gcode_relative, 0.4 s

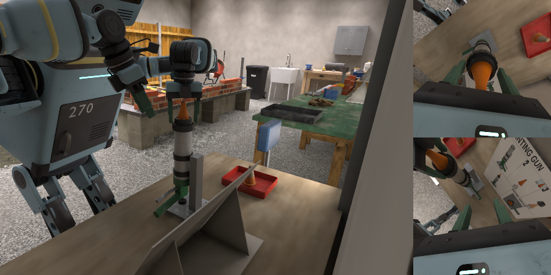R 416 -108 400, 24 35 -90, 82 -58 -1, 50. L 423 77 335, 0 -1 -100, 79 61 0, 72. Base. Camera 815 -638 558, -37 87 -33, 91 41 4

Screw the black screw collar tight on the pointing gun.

T2 G91 G1 X0.4 Y-0.3 Z0.2 A-0.1 B0.0 C41.7 S72.3
